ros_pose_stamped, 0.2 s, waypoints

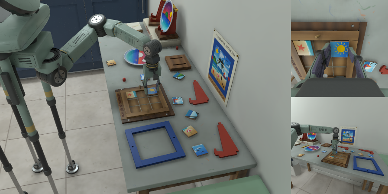R 714 71 40, 0 0 -100, 96 28 0, 51. Base. Camera 769 -1087 959, -6 76 -64, 100 7 0
pose: {position: {x: 0.7145, y: 0.0713, z: 0.0403}, orientation: {x: -0.599, y: -0.801, z: 0.000, w: 0.002}}
gripper: {position: 0.0509}
base: {forward: 0.0000, left: 0.0000, turn_left: 0.000}

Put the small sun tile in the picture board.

pose: {position: {x: 0.7145, y: 0.0713, z: 0.0383}, orientation: {x: -0.599, y: -0.801, z: 0.000, w: 0.002}}
gripper: {position: 0.0631}
